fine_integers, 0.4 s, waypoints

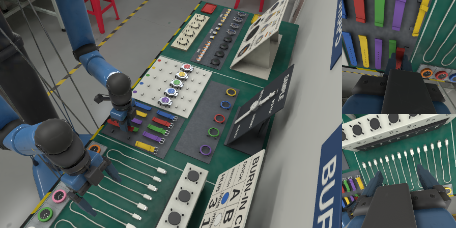R 527 -227 191, 39 0 -92, -2 -100 0, 94. L 374 64 47, -1 -1 -100, 9 -100 0, 19. Camera 796 -383 858, -29 56 -78, 88 48 2
52705,-22746,19077,30799,-262,6167,9400,37419,6409,4698,31334,1439,-103,1887

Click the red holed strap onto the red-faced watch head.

52692,-22680,19098,30785,-259,6163,9400,36938,21795,4808,31412,1313,-50,0
